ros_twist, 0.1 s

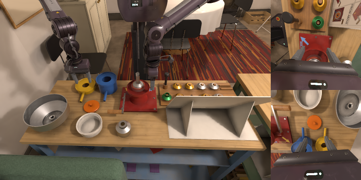R 462 -335 168, 0 0 -100, 6 -100 0, 60. L 453 35 129, 0 1 -100, 100 -5 0, 76. Base. Camera 1072 -38 691, -71 -2 -70, 1 100 -4

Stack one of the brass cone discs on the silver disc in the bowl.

right_twist: {linear: {x: 0.000, y: 0.000, z: 0.000}, angular: {x: 0.00, y: 0.00, z: 0.00}}
right_gripper: {position: 0.060}
left_twist: {linear: {x: 0.014, y: 0.246, z: -0.097}, angular: {x: 0.00, y: 0.00, z: 0.00}}
left_gripper: {position: 0.076}
cmd_vel: {linear: {x: 0.000, y: 0.000}, angular: {z: 0.00}}
